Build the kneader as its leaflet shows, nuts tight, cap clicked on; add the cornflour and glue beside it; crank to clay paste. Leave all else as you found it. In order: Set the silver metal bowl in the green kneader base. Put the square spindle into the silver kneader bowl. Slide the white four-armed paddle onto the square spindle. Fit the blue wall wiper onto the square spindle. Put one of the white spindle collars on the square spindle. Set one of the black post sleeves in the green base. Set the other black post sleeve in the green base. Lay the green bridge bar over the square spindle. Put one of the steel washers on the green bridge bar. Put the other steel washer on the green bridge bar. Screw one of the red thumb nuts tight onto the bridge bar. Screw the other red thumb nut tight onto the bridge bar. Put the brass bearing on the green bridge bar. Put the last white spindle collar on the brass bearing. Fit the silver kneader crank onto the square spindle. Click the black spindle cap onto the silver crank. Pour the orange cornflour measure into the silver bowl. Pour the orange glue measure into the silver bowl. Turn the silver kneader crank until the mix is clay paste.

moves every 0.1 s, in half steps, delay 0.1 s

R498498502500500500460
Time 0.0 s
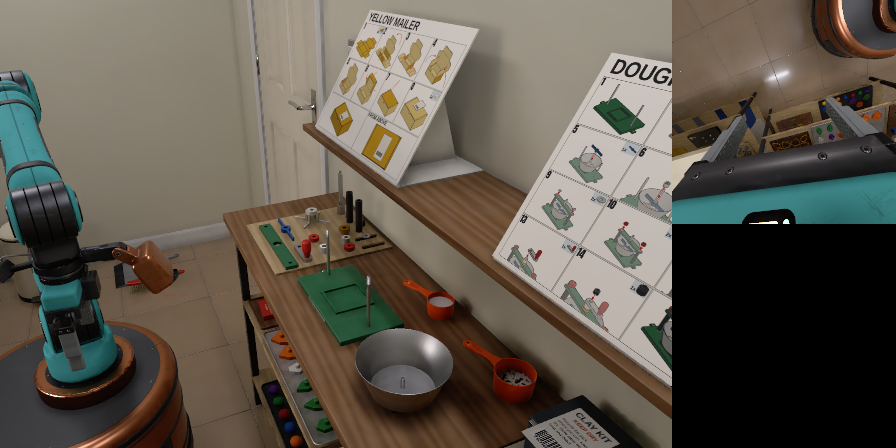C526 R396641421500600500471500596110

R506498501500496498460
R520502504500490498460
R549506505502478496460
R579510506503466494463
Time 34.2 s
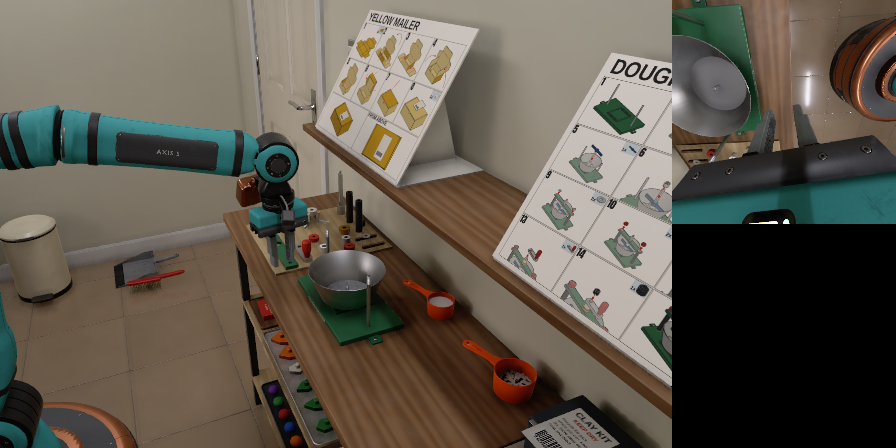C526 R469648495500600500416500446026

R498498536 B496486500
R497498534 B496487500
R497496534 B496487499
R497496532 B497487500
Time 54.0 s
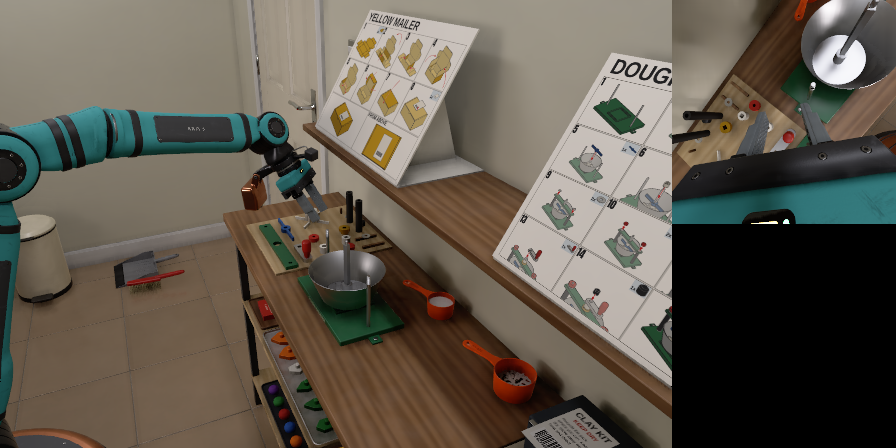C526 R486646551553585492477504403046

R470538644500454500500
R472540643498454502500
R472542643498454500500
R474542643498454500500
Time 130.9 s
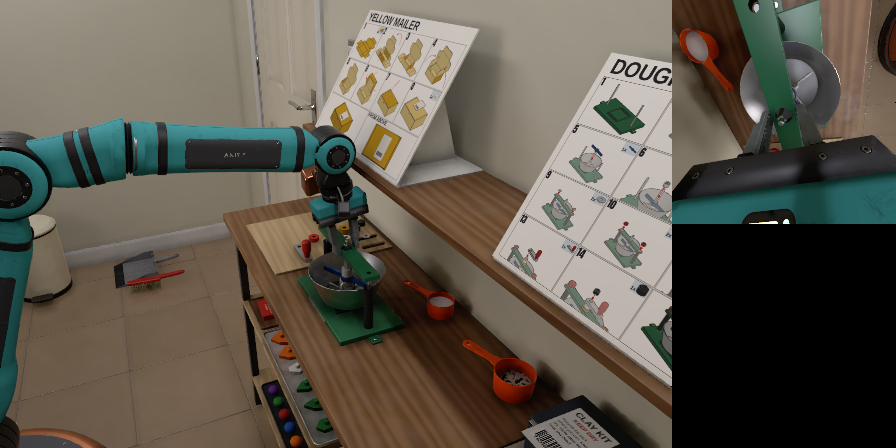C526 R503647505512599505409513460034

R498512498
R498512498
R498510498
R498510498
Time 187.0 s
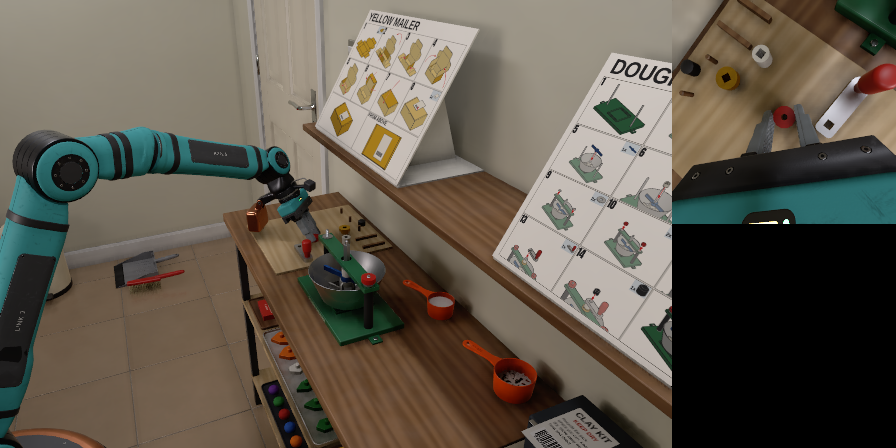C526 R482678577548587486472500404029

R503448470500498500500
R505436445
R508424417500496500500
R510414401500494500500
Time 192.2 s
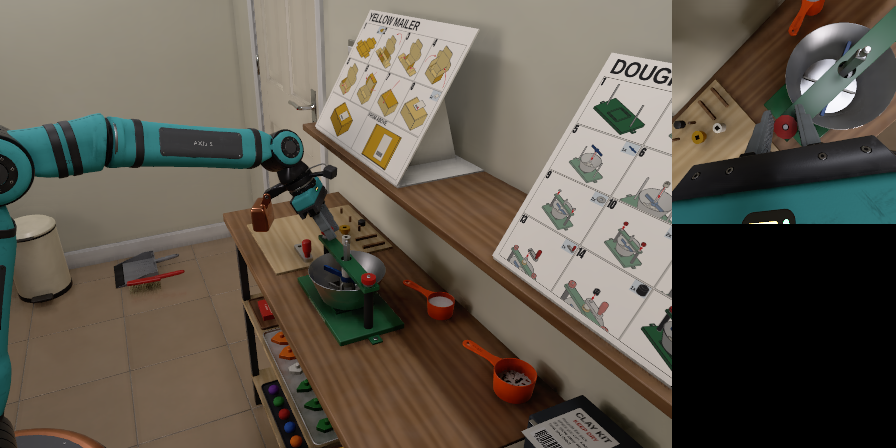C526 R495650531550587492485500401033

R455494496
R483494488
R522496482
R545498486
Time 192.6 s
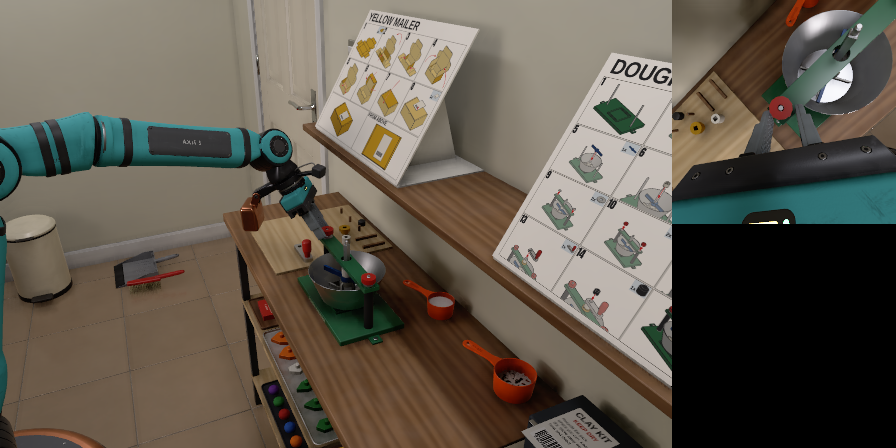C526 R491650531550586493485500401032

R542498496
R515498507
R475496512
R453496509
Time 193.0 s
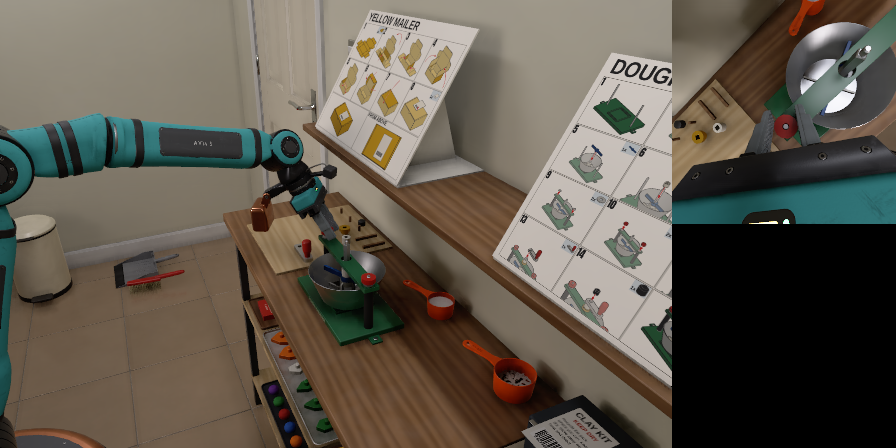C526 R495650531550587492485500401032

R455496496
R483496488
R524498480
R545498486
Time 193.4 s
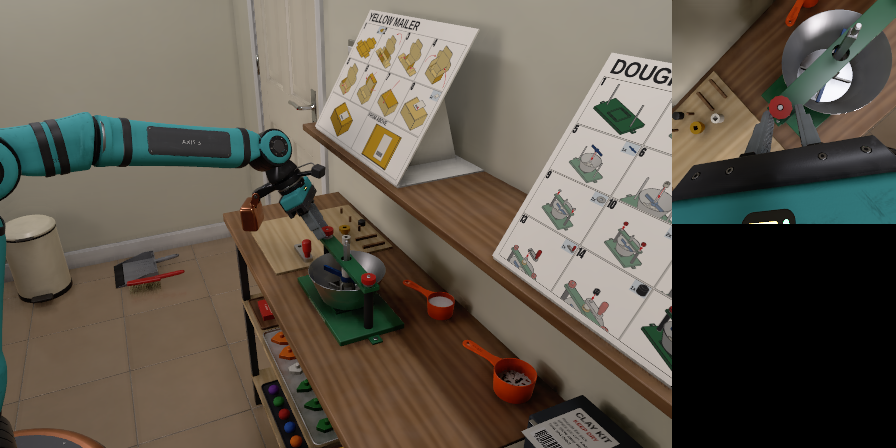C526 R491650531550586493485500401033

R544498496
R515498507
R477498512
R453496511
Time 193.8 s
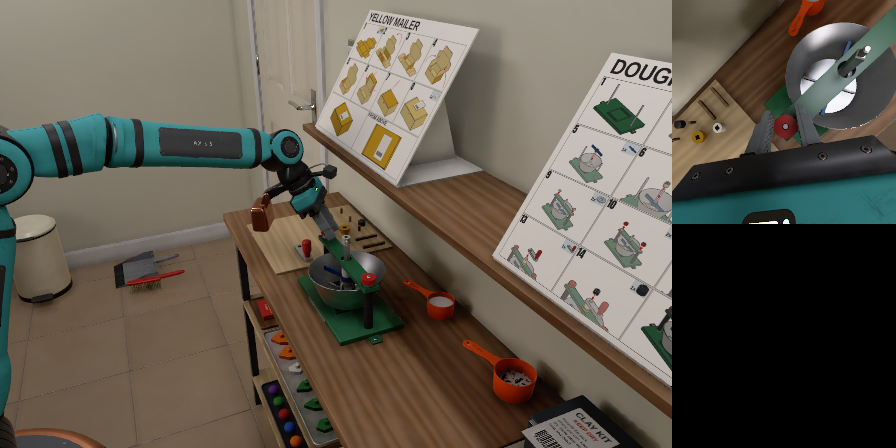C526 R495650531550587492485500401032

R456496498
R483494488
R522498480
R545498486
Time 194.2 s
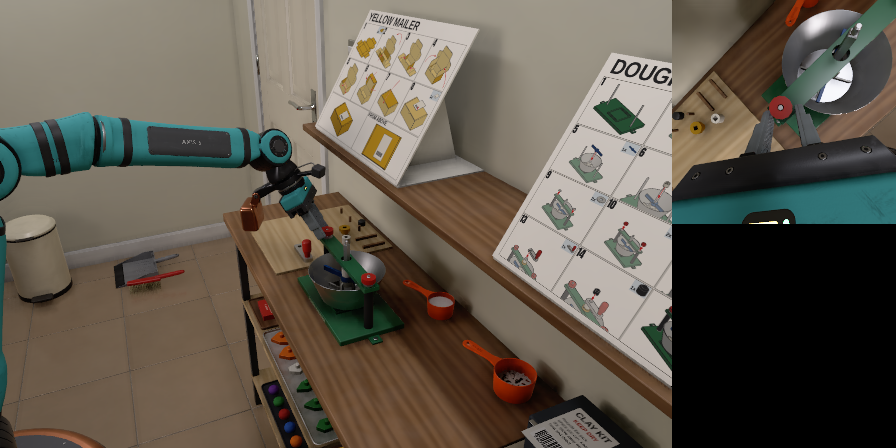C526 R491650531550586493485500401033

R542498496
R517498506
R477498512
R455496510
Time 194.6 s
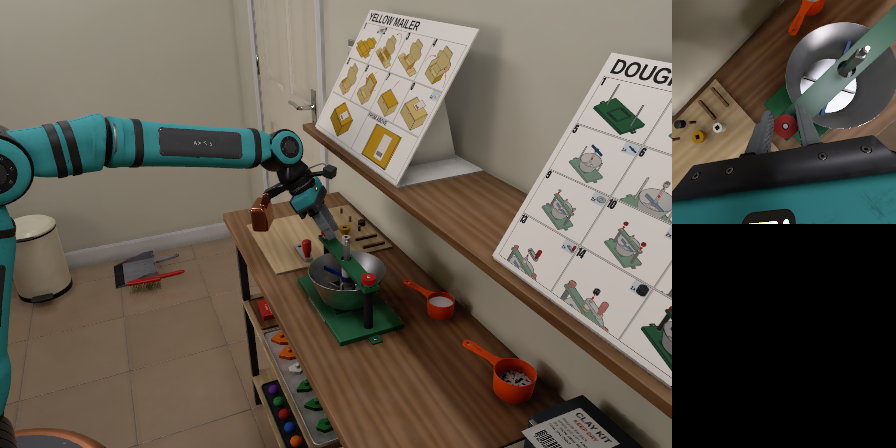C526 R495650531550586492485500401032

R456496498
R483496488
R522498480
R545498486
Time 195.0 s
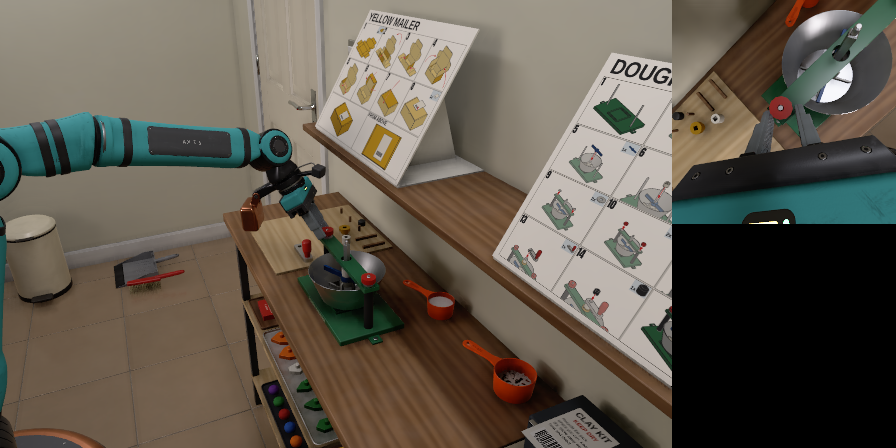C526 R491650531550586493485500401033

R542498496
R515498507
R477498512
R453496511
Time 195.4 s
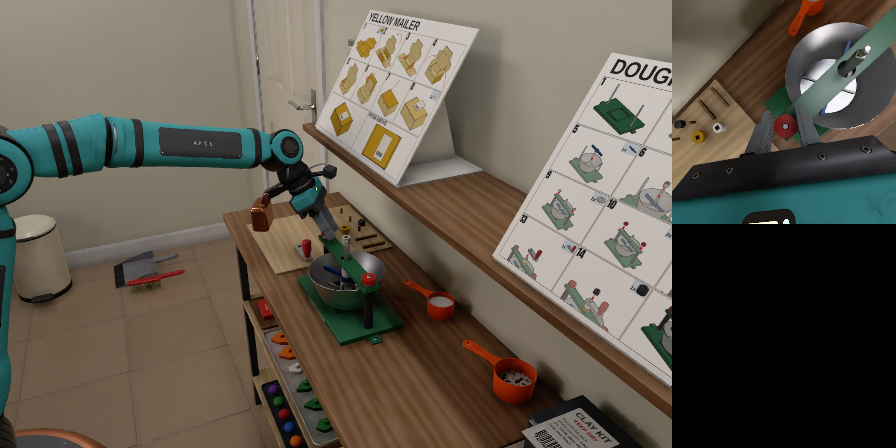C526 R495650531550586492485500401032

R456496498
R483496488
R522496480
R545498486
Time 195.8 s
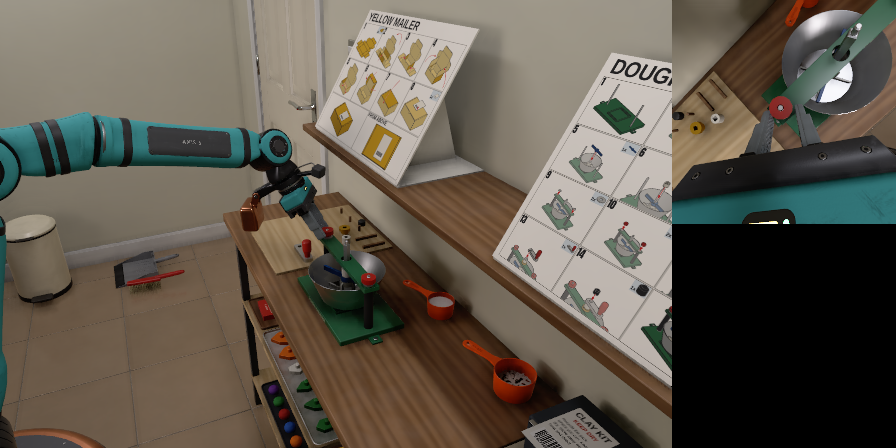C526 R491650531550586493485500401033

R542498496
R517498506
R477498512
R453496511
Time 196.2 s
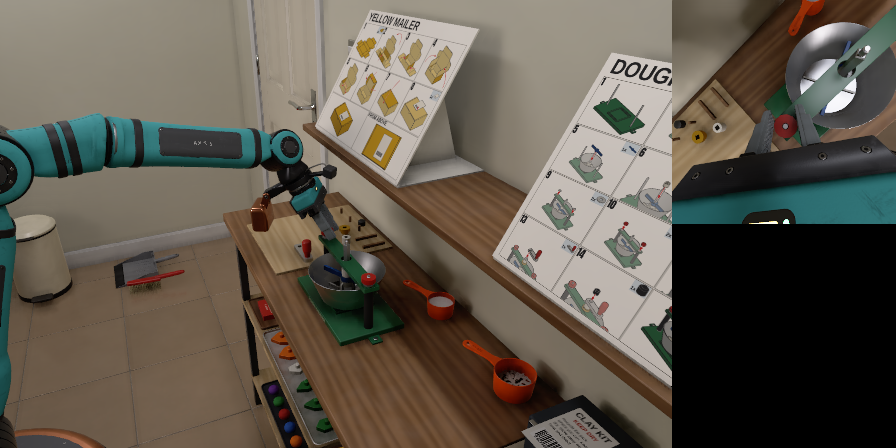C526 R495650531550586492485500401032

R456496498
R483496488
R522498480
R545498486
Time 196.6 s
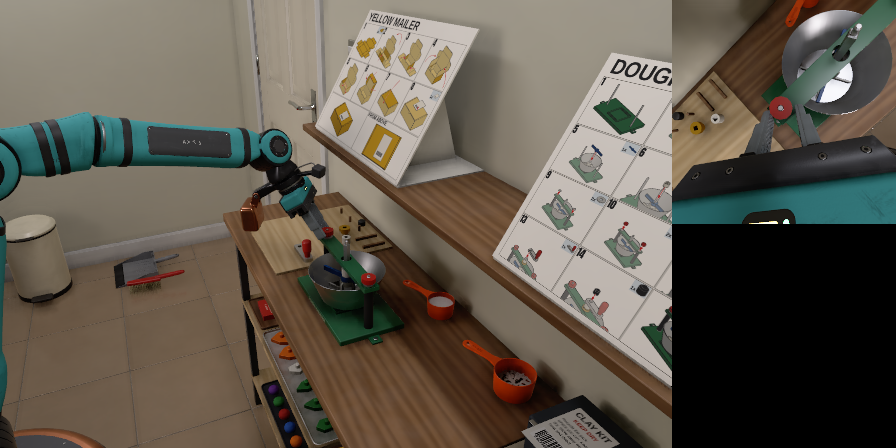C526 R491650531550586493485500401033

R542498496
R517498506
R477496512
R453496511
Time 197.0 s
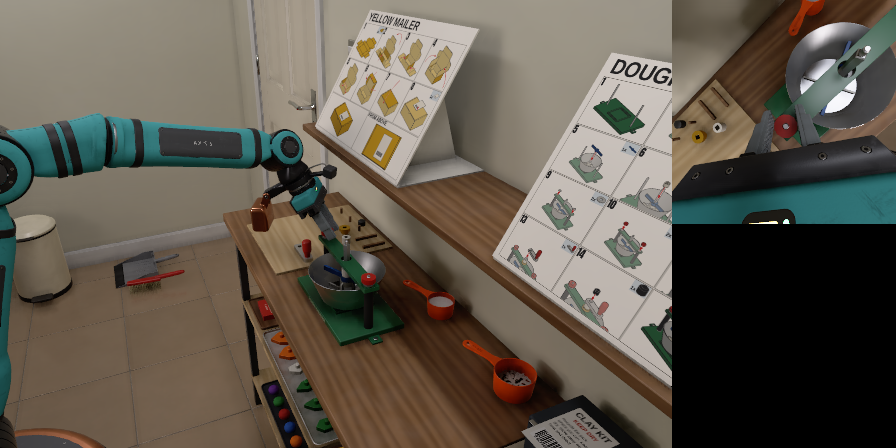C526 R495650531550586492485500401032

R456496498
R483496488
R522498482
R545498486
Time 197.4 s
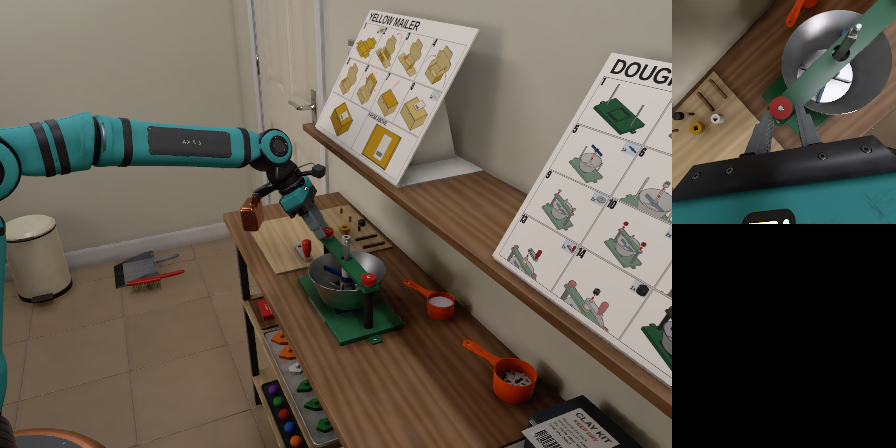C526 R491650531550586493485500401032

R542498496
R517498506
R477498512
R453496511
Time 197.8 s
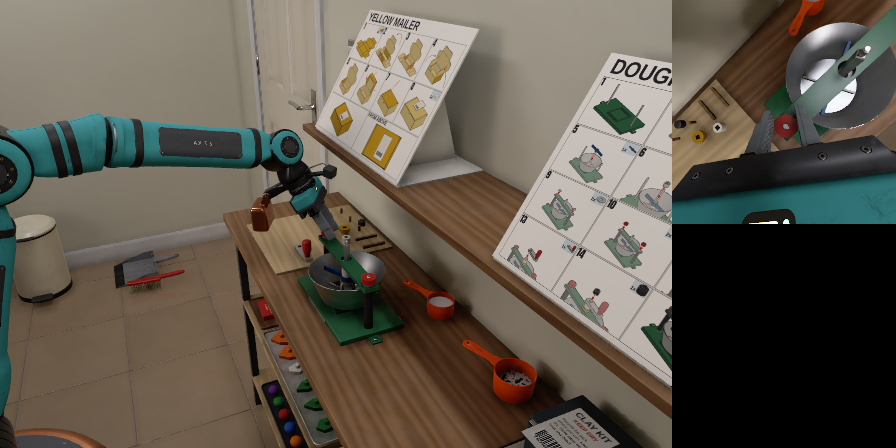C526 R495650531550586492485500401032

R456496498
R483496488
R522496482
R545498486
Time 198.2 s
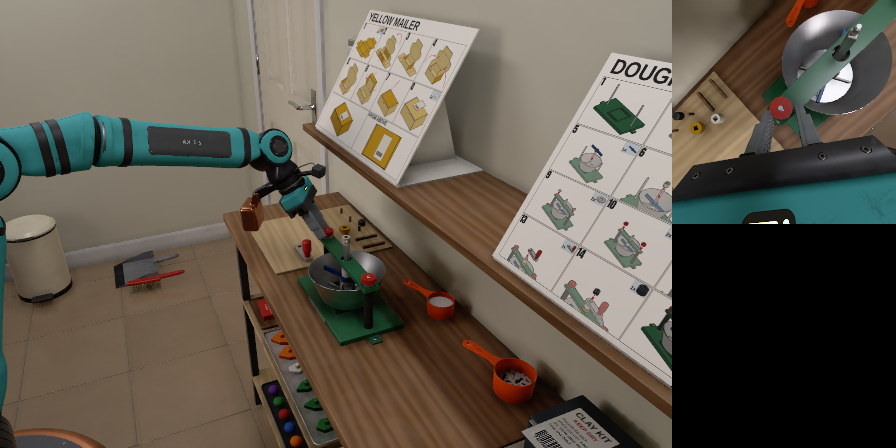C526 R491650531550586493485500401032

R542498496
R517498506
R475498512
R453496511
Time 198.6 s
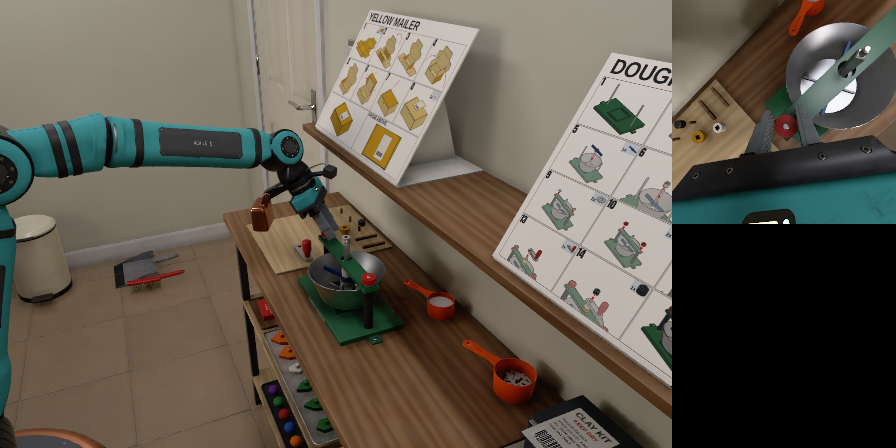C526 R495650531550587492485500401033

R456496498
R475496488
hold
R497498490
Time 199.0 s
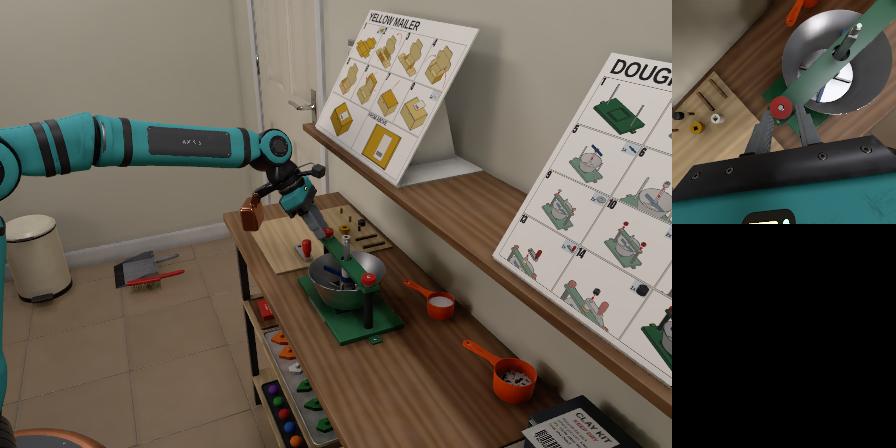C526 R490650531550586493485500401032

hold
hold
R523496490
R543496488
R548496493
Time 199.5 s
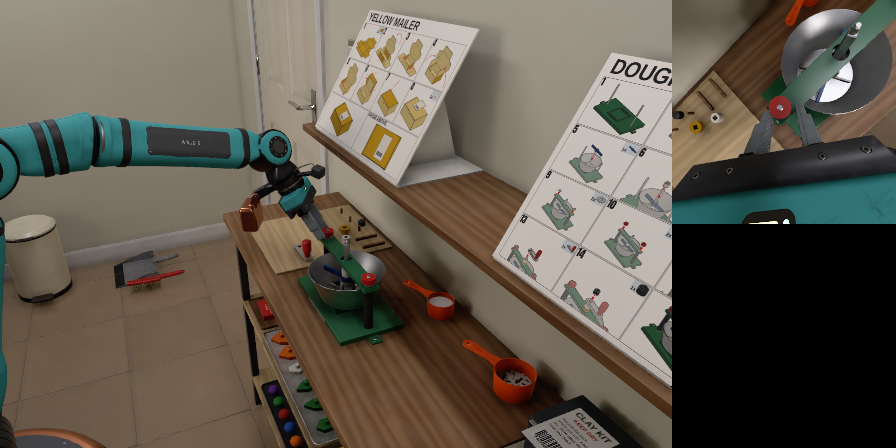C526 R491650531550586493486500401033

R528496503
R489496511
R457496512
R452498501
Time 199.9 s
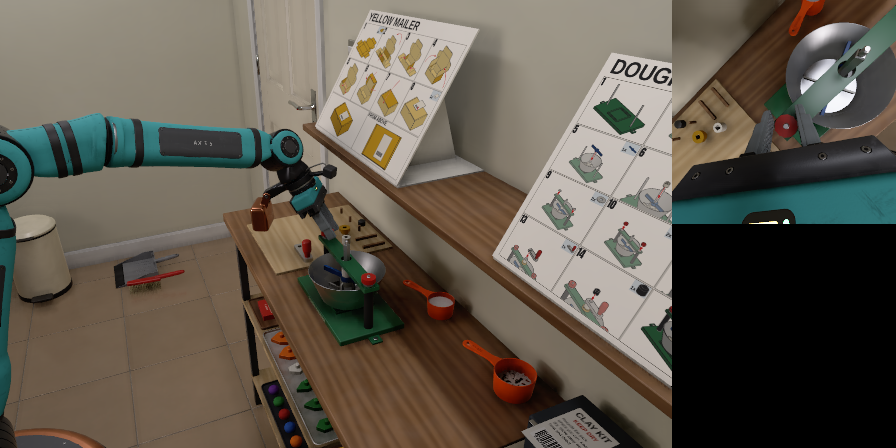C526 R495650531550587492485500401031

R471496489
R512498481
R542498482
R546498494
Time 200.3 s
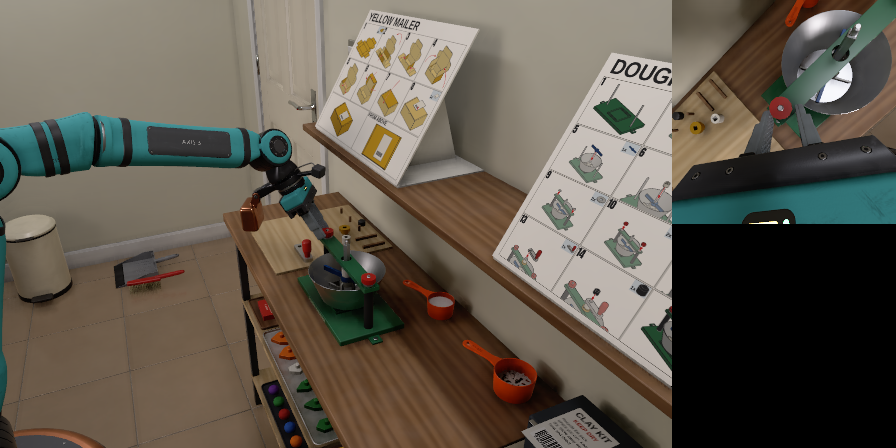C526 R491650531550586493486500401033

R526498503
R489498513
R457498512
R452496503
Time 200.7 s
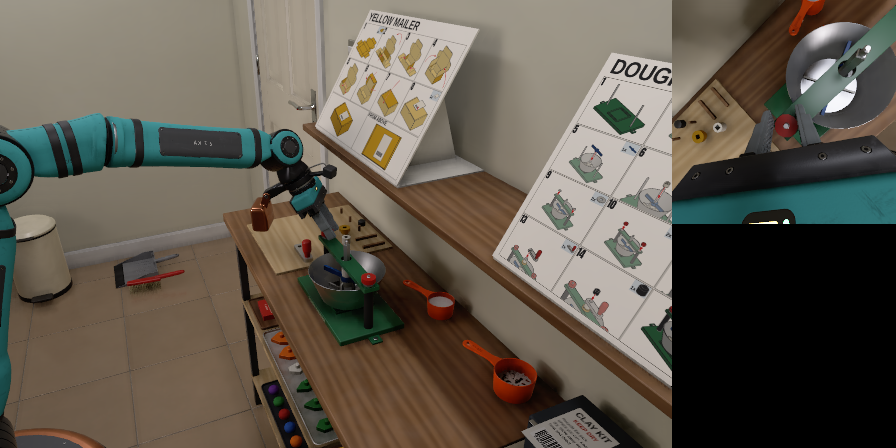C526 R495650531550586492485500401032

R469496491
R510496483
R542498482
R547498491
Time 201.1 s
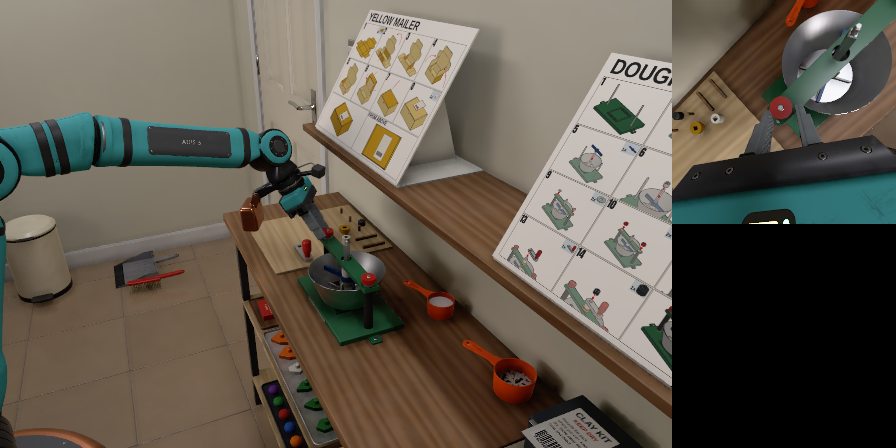C526 R491650531550586493486500401032

R528500503
R489498513
R455496514
R452494501
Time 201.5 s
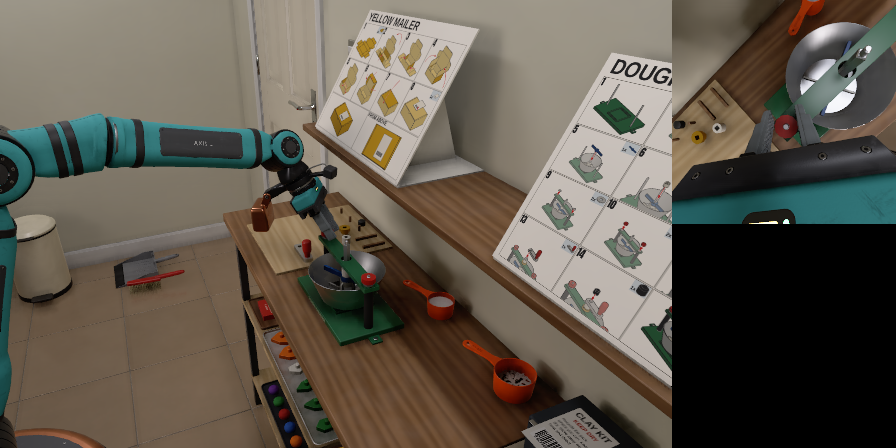C526 R495650531550587492485500401032

R469494489
R510496481
R542500482
R546500494
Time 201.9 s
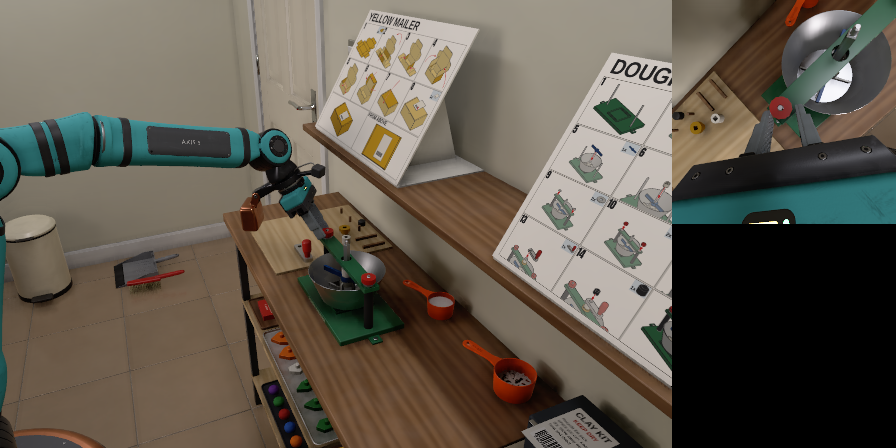C526 R491650531550586493486500401033

R529498505
R491498511
R457496512
R452496501
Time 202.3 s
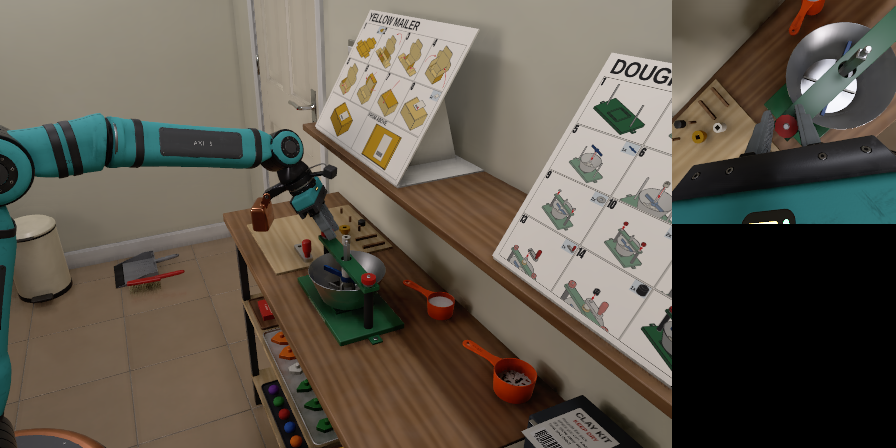C526 R495650531550587492485500401032

R469494489
R510496481
R542498482
R546498494
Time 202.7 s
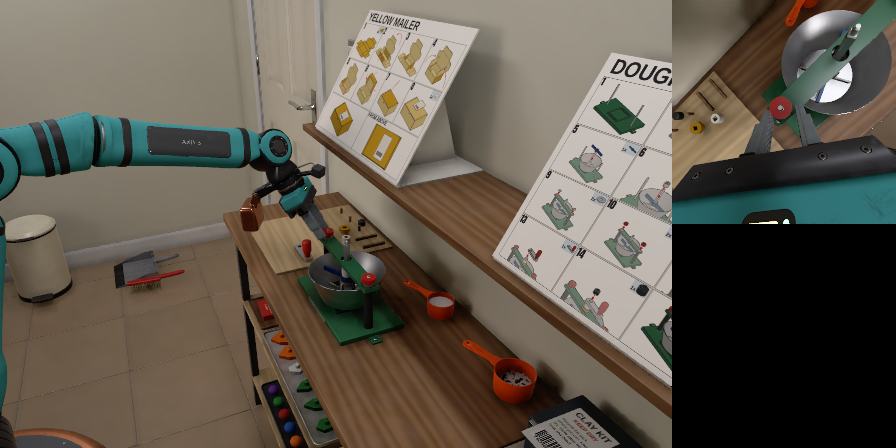C526 R491650530550586493485500401033

R529498505
R489498513
R457496512
R452496501
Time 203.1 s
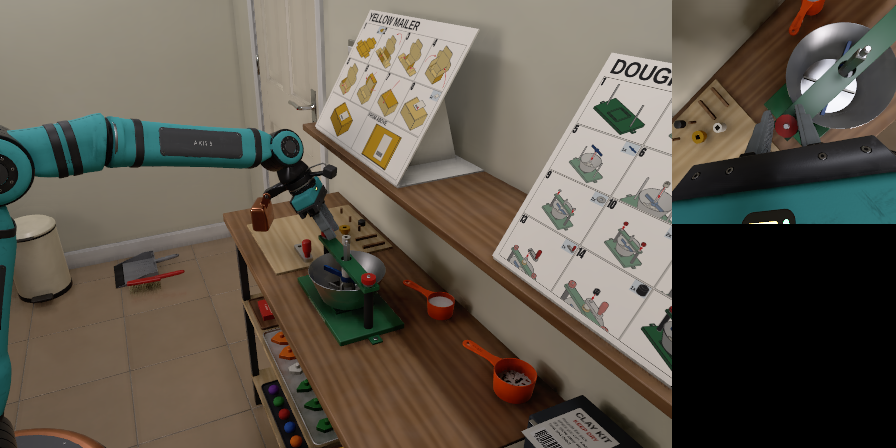C526 R495650531550586492485500401032

R469496489
R510498481
R542500482
R548498493
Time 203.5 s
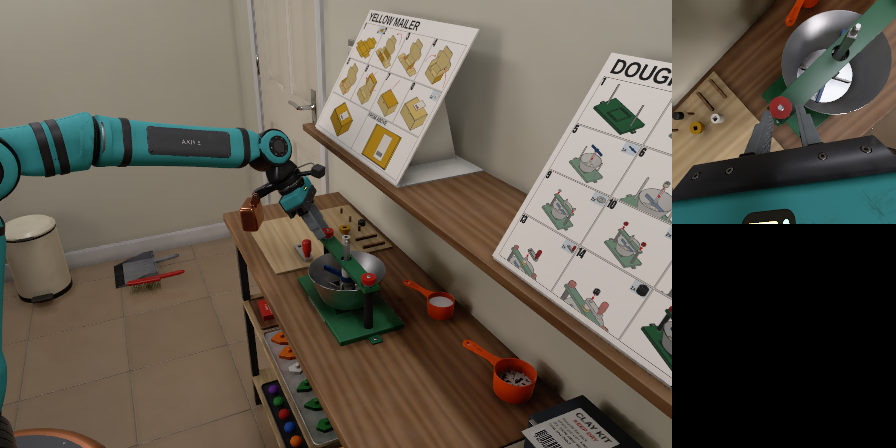C526 R491650531550586493486500401032

R530498503
R491498513
R457496512
R452496501
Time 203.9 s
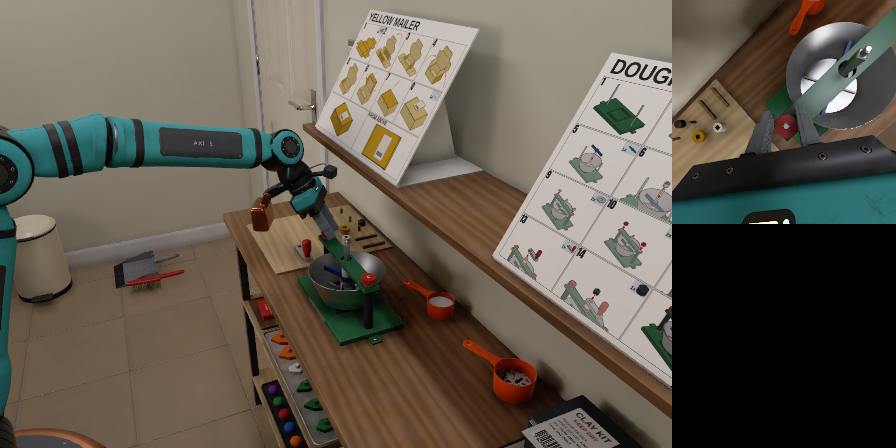C526 R495650531550587492485500401032

R469496489
R510496481
R540498482
R533496491
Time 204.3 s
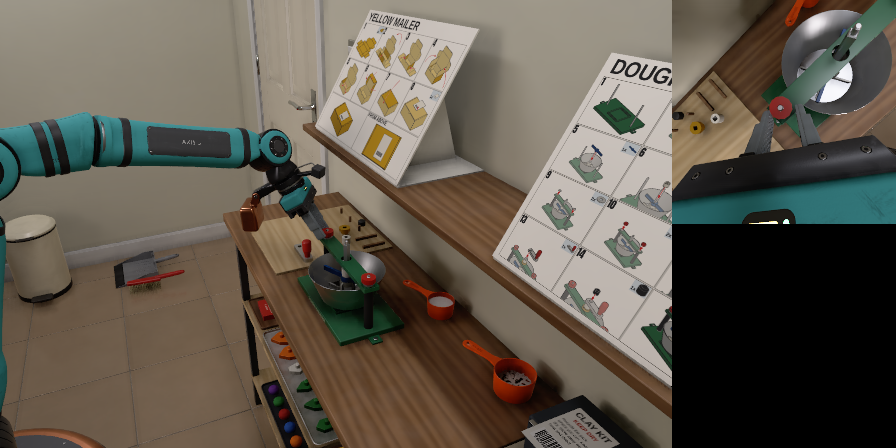C526 R491650531550586493486500401032

R510496499
R490494503
hold
R492496501500500500469
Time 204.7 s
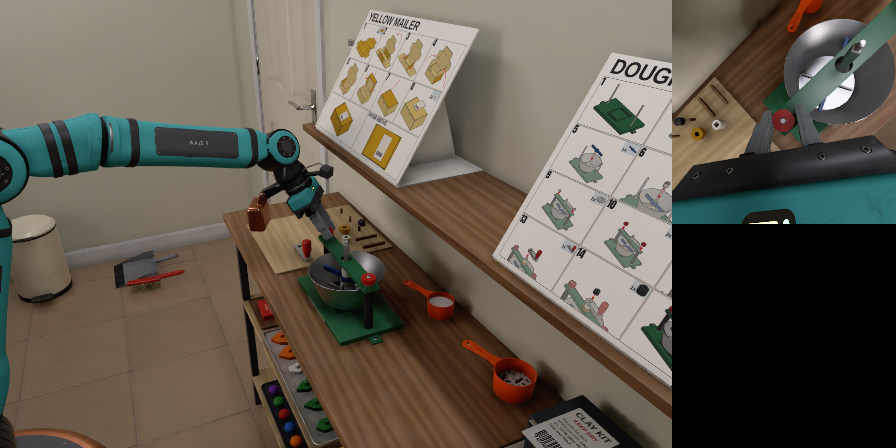C526 R493650530550586493485500401031

hold
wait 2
R498498496500502500500
R498498496500514500500
R498498496500528500500
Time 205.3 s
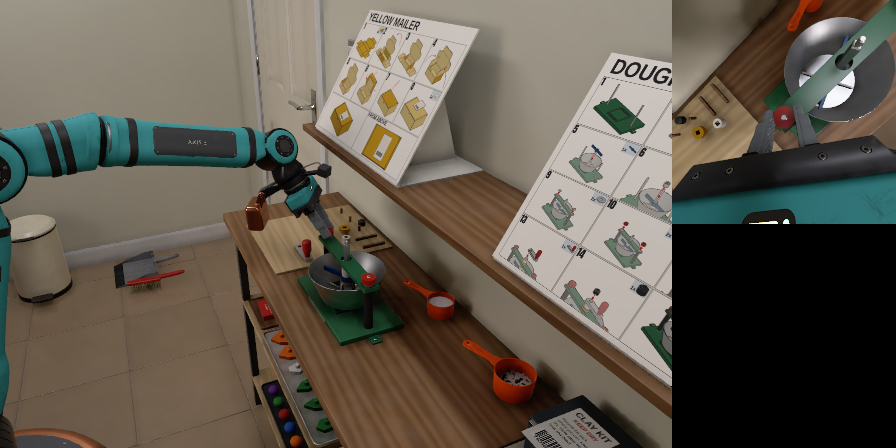C526 R493650531550586493485500401027

R498498496500540500500
R498498496500542500500
R500498496500532500500
hold
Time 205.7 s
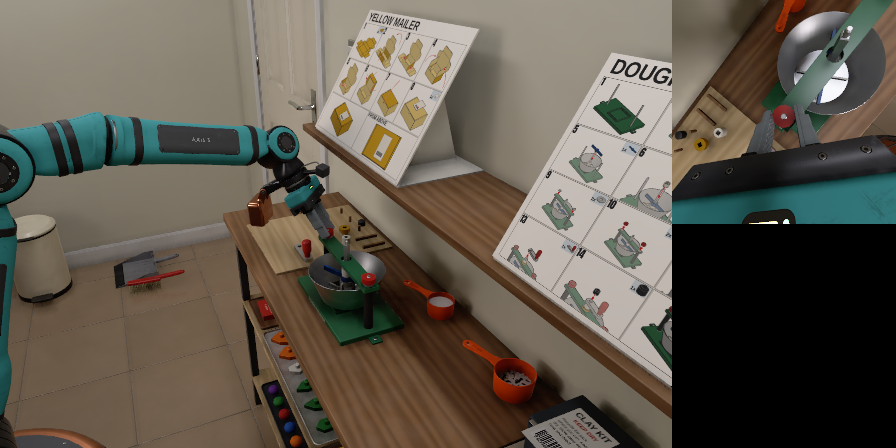C526 R493650531548586483467500406029

hold
hold
hold
R500498496502516500500
R500498496502530500500
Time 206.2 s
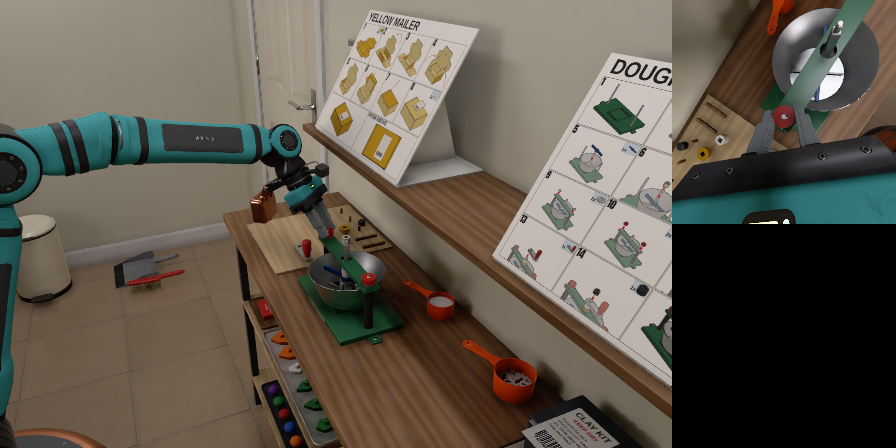C526 R493650531547586481462500407029

R497498494500542500500
R497498494500546500500
R497498494500546500500
R498498496502544500500
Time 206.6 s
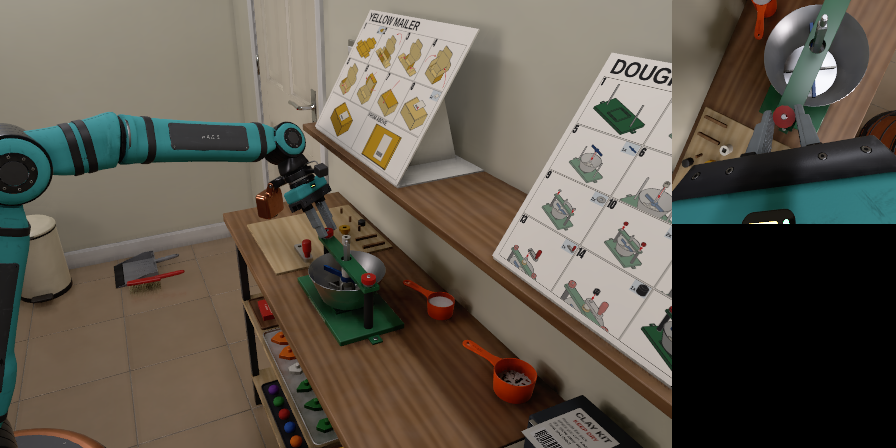C526 R493650530541586471443500418030

R500498496500532500500
hold
hold
hold
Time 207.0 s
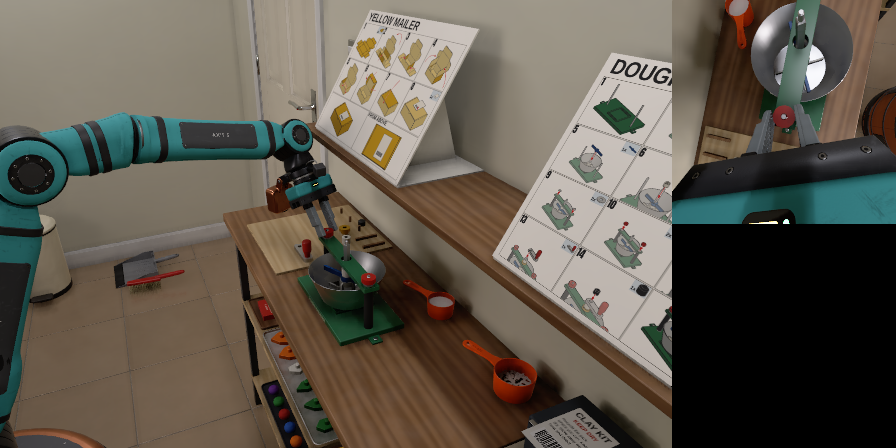C526 R493650530536586465430500429029

hold
R500498496500500500514
hold
hold
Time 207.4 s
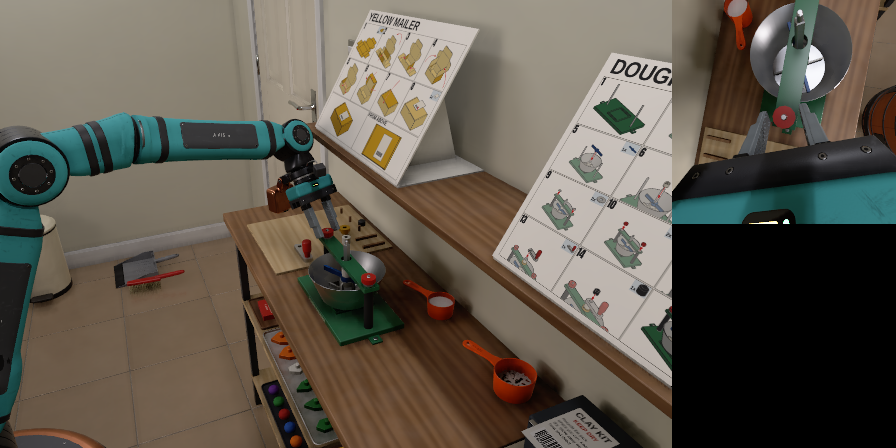C526 R493650530536586464430500429042

R498496498
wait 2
R492482503502500500500
R487468511
R480460526502494500500
